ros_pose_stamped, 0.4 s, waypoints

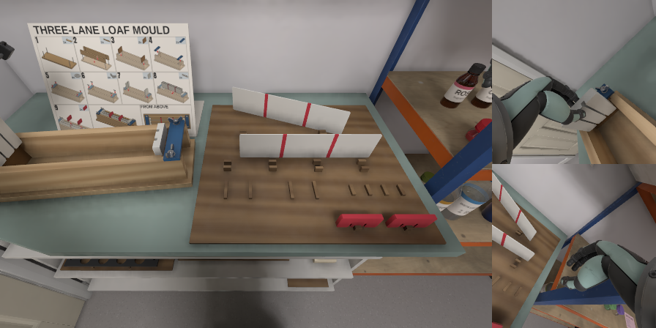R 480 -399 282, 0 0 -100, 99 -17 0, 21, tips 13 22 105, 20 56 105, 6 56 105. L 523 557 174, -2 9 -100, 7 -99 -9, 11, tips 13 -28 105, 18 -52 105, 4 -52 105. Base. Head 0 40. Camera 164 0 468, 65 0 -76, 0 -100 0
right_pose: {position: {x: 0.4804, y: -0.3994, z: 0.2821}, orientation: {x: 0.765, y: 0.644, z: 0.000, w: 0.001}}
right_gripper: {position: 0.0210}
right_thumb: {thumb_x: 0.0130, thumb_y: 0.0224, thumb_z: 0.1048}
right_index: {index_x: 0.0202, index_y: 0.0559, index_z: 0.1054}
right_middle: {middle_x: 0.0055, middle_y: 0.0563, middle_z: 0.1054}
left_pose: {position: {x: 0.5231, y: 0.5566, z: 0.1743}, orientation: {x: -0.998, y: -0.037, z: 0.010, w: 0.045}}
left_gripper: {position: 0.0115}
left_thumb: {thumb_x: 0.0129, thumb_y: -0.0279, thumb_z: 0.1046}
left_index: {index_x: 0.0179, index_y: -0.0519, index_z: 0.1053}
left_middle: {middle_x: 0.0038, middle_y: -0.0521, middle_z: 0.1050}
base: {forward: 0.0000, left: 0.0000, turn_left: 0.000}
head: {pan: 0.000, tilt: 0.699}

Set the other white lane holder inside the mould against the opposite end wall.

right_pose: {position: {x: 0.4801, y: -0.3995, z: 0.2822}, orientation: {x: 0.765, y: 0.644, z: 0.001, w: 0.001}}
right_thumb: {thumb_x: 0.0133, thumb_y: 0.0217, thumb_z: 0.1049}
right_index: {index_x: 0.0199, index_y: 0.0556, index_z: 0.1053}
right_middle: {middle_x: 0.0057, middle_y: 0.0566, middle_z: 0.1054}
left_pose: {position: {x: 0.5230, y: 0.5559, z: 0.1603}, orientation: {x: -0.998, y: -0.040, z: 0.008, w: 0.045}}
left_gripper: {position: 0.0000}
left_thumb: {thumb_x: 0.0141, thumb_y: -0.0396, thumb_z: 0.1013}
left_index: {index_x: 0.0171, index_y: -0.0444, index_z: 0.1029}
left_middle: {middle_x: 0.0036, middle_y: -0.0473, middle_z: 0.1032}
head: {pan: -0.001, tilt: 0.699}
